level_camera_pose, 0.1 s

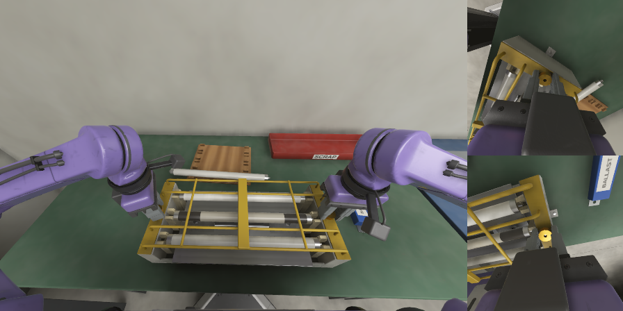R 241 382 172, 0 100 0, 100 0 -10, 26. L -195 383 182, 0 100 0, -37 0 93, 26. Base. Head 0 46. Camera 490, 0 72 70, 100 0 0
R560596293500600500600500490026 L451596295500600500463500593026 B500500500 E500500

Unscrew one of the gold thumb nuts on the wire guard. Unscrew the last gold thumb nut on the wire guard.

R560595293500600500588500548000 L451596295500600500418500557000
